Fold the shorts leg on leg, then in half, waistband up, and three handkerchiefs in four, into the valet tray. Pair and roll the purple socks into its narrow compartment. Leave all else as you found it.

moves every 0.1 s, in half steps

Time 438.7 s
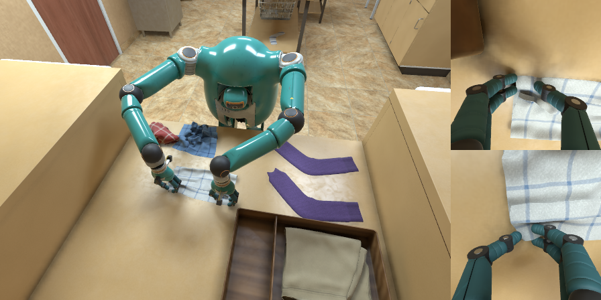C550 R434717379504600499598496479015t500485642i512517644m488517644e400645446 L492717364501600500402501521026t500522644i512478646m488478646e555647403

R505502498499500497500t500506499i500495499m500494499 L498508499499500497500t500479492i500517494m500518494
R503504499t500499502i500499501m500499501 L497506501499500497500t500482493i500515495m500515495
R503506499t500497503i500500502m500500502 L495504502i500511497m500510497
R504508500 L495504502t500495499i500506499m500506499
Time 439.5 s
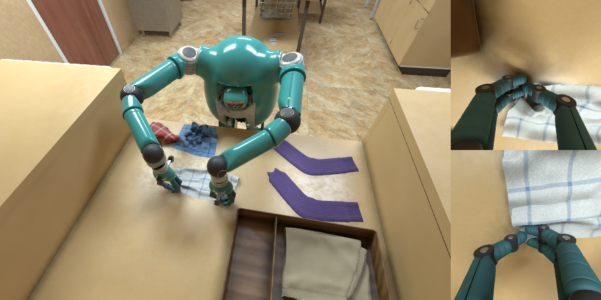C550 R436718379506600498598494479000t500493641i512507643m488507643e401646446 L491718365503600499402503521000t500504640i512493643m488492644e552648404

Rt500510496i500493498m500492498 L493512501t500495498i500507498m500508498
R505510498501500498500t500513494i500491497m500491497 L492512503t500490496i500510497m500512496
Rt500512494i500492497m500491496 L492510503t500490495i500510496
R503508499t500512494i500493497m500491496 L492508503498500499500t500489495i500511496m500513495
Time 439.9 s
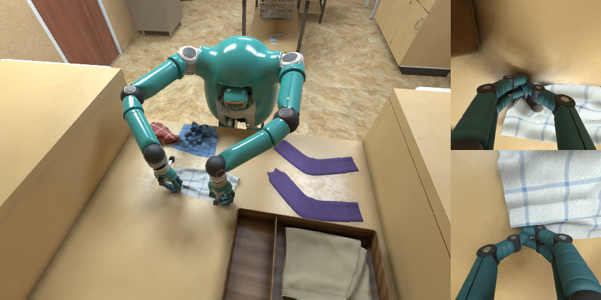C550 R437718379507600498598493479000t500497640i512501641m488503642e401646445 L490718365504600499402504521000t500503640i512494644m488492644e551648404

R504506500i500494498m500491497
L496508500
R503508499501498498500t500512494i500493497 L497508501t500489494i500511495m500514495
R503508499 Lt500488494
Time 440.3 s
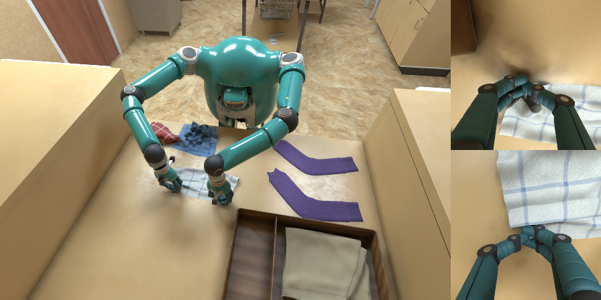C550 R437718379507600498598493479000t500497641i512501642m488503643e401646445 L489718365504600499402504520000t500503641i512495644m488492644e550647404

Rm500490496 Lm500514494
Rt500513493i500493497 L500508500m500514494
Li500511495m500515494
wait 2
Ri500492497 Lt500487493
R503506499 L500506500
R503500499501500503500 L500500500i500512494
R500494500t500514492i500492496m500489495 L500494500502502501500
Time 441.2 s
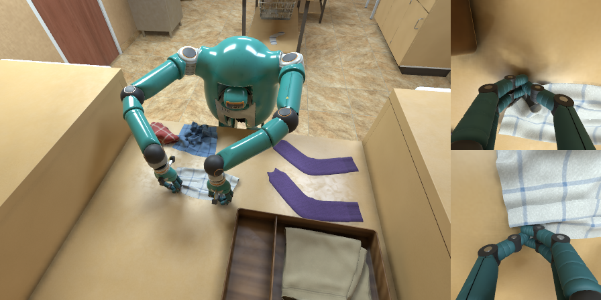C550 R438718379507600499598493479000t500498641i512500643m488503643e401646445 L489717365504600499402504520000t500502641i512495644m488493645e550647404

R500486500503500504500 L500488500m500515493
R500482500502500505500 L502484501501500503500m500515493
R501482498 L501482503
R501484498500500504500 L502484501503500504500
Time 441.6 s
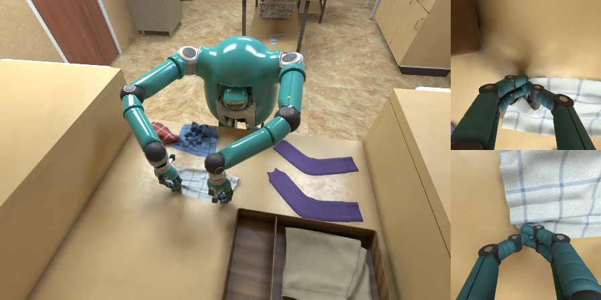C550 R437714379504600499598496479000t500498641i512500643m488503644e402644445 L489714365503600499402503521000t500502641i512496644m488493645e552645404

R500484500502500505500 L500484500
R500484500 L500486500
R500486500501500503500 L500486500501500503500
R500490500501500503500 L502490501
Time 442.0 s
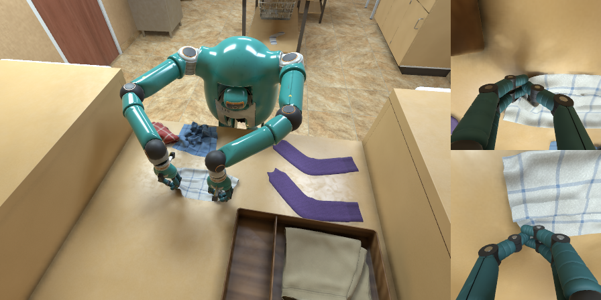C550 R437710378501600500598499479000t500498641i512500643m488503644e403642444 L489710365501600500402501521000t500502641i512496644m488494645e553644404

hold
L500500500
R500502500
hold
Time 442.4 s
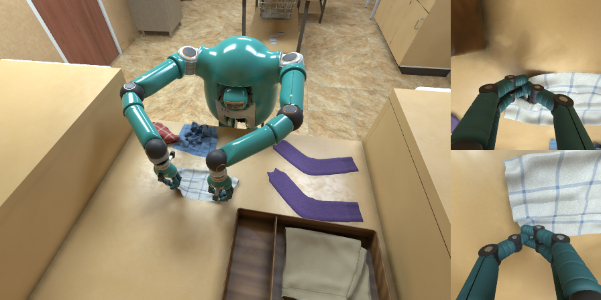C550 R437710378500600500598500479000t500498641i512500643m488503644e403641444 L489710365500600501402500521000t500502641i512496644m488494645e553643404

hold
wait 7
R500498500 L500498500
R499482502495500502500 L501482503495500502500
R498464504489500504500 L503464504487500503500
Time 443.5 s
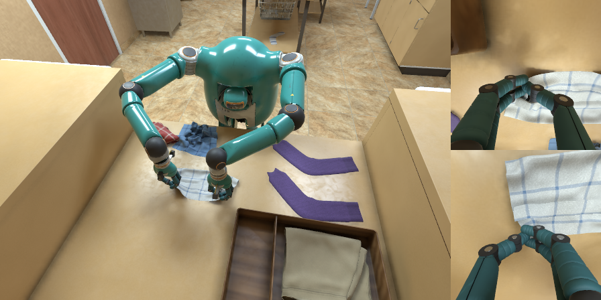C550 R437707378499600498598500479000t500499641i512500643m488502643e402641444 L490707365500600498402500521000t500502641i512496644m488494645e554642403

R498454504486502502500 L503454504485500503500
R497452505486500502500t500513493i500491495m500489495 L502454505486500502500
R497450505485500503500e480466521 L502450505485500503500
R498448504485500503500e482464522 L504446504485500503500
